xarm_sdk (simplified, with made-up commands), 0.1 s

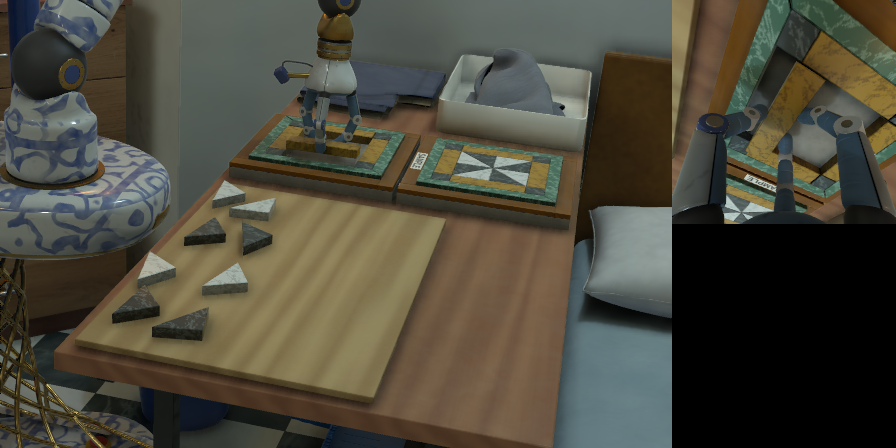R 421 316 58, -1 -9 -100, -1 100 -9, 36, tips 0 -29 147, 20 14 146, -20 14 146. Base. Camera 831 -1498 723, -19 90 -40, 97 24 7
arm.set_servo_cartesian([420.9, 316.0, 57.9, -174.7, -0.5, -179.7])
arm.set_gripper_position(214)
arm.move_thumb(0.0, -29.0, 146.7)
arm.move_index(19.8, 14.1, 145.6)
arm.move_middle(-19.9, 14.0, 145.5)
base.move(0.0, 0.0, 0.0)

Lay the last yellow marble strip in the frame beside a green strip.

arm.set_servo_cartesian([420.7, 314.2, 55.6, -175.8, -0.3, -179.7])
arm.set_gripper_position(125)
arm.move_thumb(0.0, -20.3, 143.7)
arm.move_index(16.9, 9.7, 144.2)
arm.move_middle(-16.1, 8.8, 143.6)
base.move(0.0, -0.1, 0.0)
